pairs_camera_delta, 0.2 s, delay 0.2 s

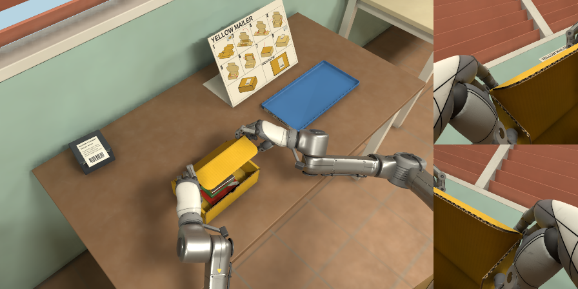R 83 -4 1207, -76 29 58, -61 -63 -49, 30, tips 14 19 122, 16 83 123, 7 47 81, -11 44 71. L -74 111 1117, -6 -23 97, 15 96 23, 30, tips 15 -19 122, 16 -83 123, 7 -47 80, -11 -44 71. Base. Camera 1901, 0 -61 -79

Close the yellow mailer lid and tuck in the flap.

R: position x=+6 y=+31 z=+32 rotation rx=-0.1 ry=+0.2 rz=-0.1 grip=-2 thumb thumb_x=+0 thumb_y=+1 thumb_z=-1 index index_x=+0 index_y=-2 index_z=+0 middle middle_x=+0 middle_y=+0 middle_z=+0 ring ring_x=+0 ring_y=+0 ring_z=+0 | L: position x=+5 y=+33 z=+31 rotation rx=+0.0 ry=+0.2 rz=+0.0 grip=-1 thumb thumb_x=+1 thumb_y=+0 thumb_z=+0 index index_x=+0 index_y=+1 index_z=+0 middle middle_x=+0 middle_y=+0 middle_z=+0 ring ring_x=+0 ring_y=+0 ring_z=-1 | base forward=+0 left=+0 turn_left=+0.0
